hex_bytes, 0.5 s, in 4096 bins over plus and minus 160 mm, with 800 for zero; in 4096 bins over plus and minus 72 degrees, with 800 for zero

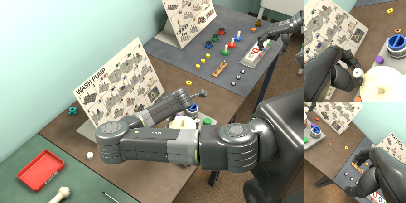R 479 784 1035, 0 100 0, -90 0 43, 62, tips 15 9 124, 24 85 126, 6 85 125, -10 40 66, -22 39 60. L 73 979 857, 0 100 0, 40 0 -92, 20, tips 15 -27 125, 24 -62 127, 6 -63 126, -10 -41 65, -21 -39 59. Base. Camera 1927, 0 72 69, 100 -1 0

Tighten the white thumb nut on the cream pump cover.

80080A8018008008005B78008008008008008008008008008008008008008008007FD7FD7FF7F67F9C9DF9A8167467CE7F18347D87FF8137EB8018007D88077FD7D4800800800
